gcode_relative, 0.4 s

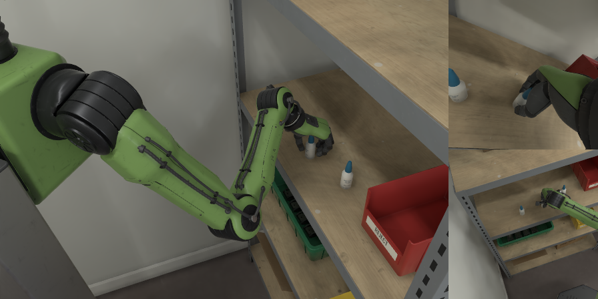R 523 -379 1069, 14 8 -99, 50 -87 0, 30, tips 15 23 125, 21 69 126, 4 68 125, -13 63 122. Camera -252 -585 1792, 63 39 -67, 46 -88 -9

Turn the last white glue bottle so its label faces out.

G91 G1 X-33.1 Y-17.5 Z40.3 A-5.4 B6.3 C1.1 S45.9
M100 (thumb) 0.0 -5.0 0.0
M100 (index) 0.0 6.1 0.0
M100 (middle) 0.0 6.5 0.0
M100 (ring) 0.0 11.5 0.0
